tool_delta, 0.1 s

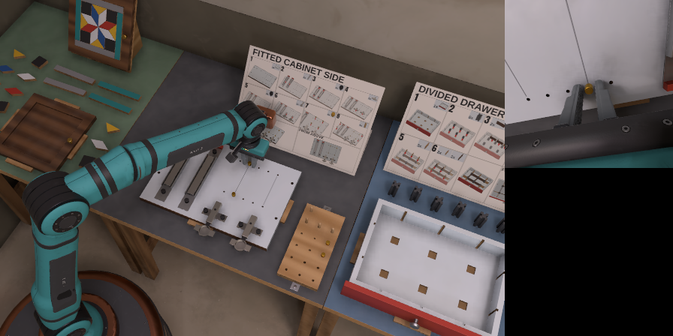R -18 1393 867, 0 100 0, -92 0 40, 19. Camera 1425, -1 85 52, 100 1 0

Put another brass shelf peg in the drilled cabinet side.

R506488474500500500506
